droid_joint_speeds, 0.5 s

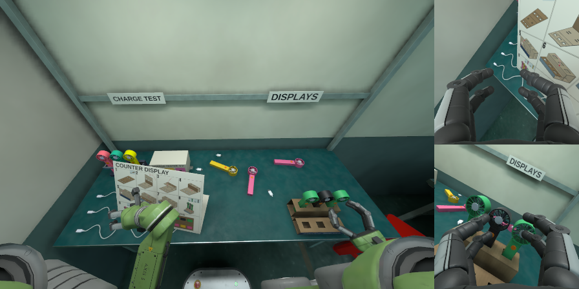R joints 87 -18 51 52 136 -128 13, 340 -508 174, 97 25 3, 21 -86 47, 56, tips 18 -36 146, 18 36 146, -18 36 146, -18 -35 146. L joints -17 -29 17 141 -5 -141 159, 321 338 211, 28 77 -57, 59 -61 -53, 45, tips 18 30 147, 18 -31 147, -18 -31 147, -18 31 147. Torso joints 722. Base. Camera 112 -3 772, 71 -1 -70, -2 -100 0

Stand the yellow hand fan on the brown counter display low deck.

[-0.59, 0.08, 0.22, 0.31, 0.19, -0.47, -0.43, 0.55, 0.000, 0.000, 0.000, 0.000, 0.000, 0.000, 0.000, 0.000, 0.000, 0.000, 0.000, 0.000, 0.00, 0.00, -0.01, 0.00, -0.01, 0.02, 0.00, 0.65, 0.000, 0.000, 0.000, 0.000, 0.000, 0.000, 0.000, 0.000, 0.000, 0.000, 0.000, 0.000, 0.005, 0.000, 0.000, 0.000]
